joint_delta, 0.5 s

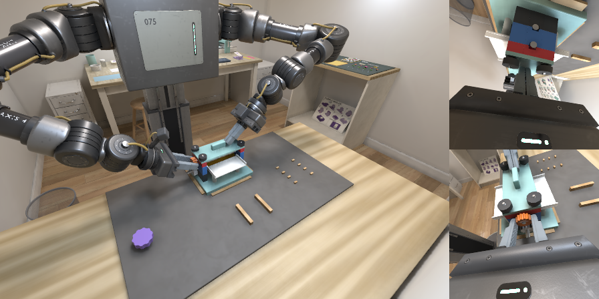R joints 82 45 -121 117 -7 8 -120, 413 -80 88, -3 86 -51, 100 3 0, 29. L joints 83 43 -106 127 -27 -7 74, 408 58 123, 4 -75 -66, 100 5 0, 0. Torso joints 771. Base. Camera 880 -237 497, -69 41 -59, 50 87 1

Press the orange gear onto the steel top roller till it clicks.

R497517500498502521486471 L515505505511484506518505 B500500502
